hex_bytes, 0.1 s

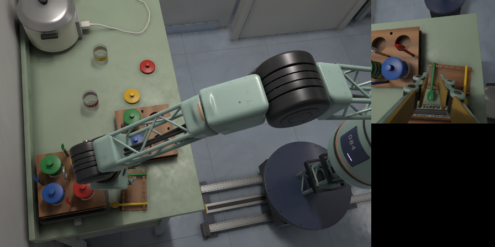R -49 1154 306, 23 96 19, 6 18 -98, 25. Camera 1267, 11 92 39, 99 -12 0

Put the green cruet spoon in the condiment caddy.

7E784282B8B6822839DB8
